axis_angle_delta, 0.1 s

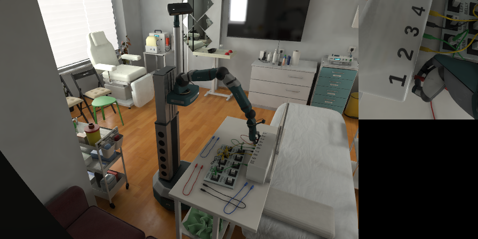R 706 -55 895, 50 49 -71, -25 -70 -66, 0, tips 16 37 105, 19 56 106, 6 45 62. Base. Camera 770 -1611 1915, -37 79 -49, 91 41 -3

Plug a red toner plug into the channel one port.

position: 1.3 0.0 0.2; rotation: 0.75 -0.65 -0.17 0.3; gripper: 0.1; thumb: 0.5 1.7 -1.0; index: 0.3 -1.6 -0.9; middle: 0.0 0.0 0.0
base: 0.0 0.0 0.0
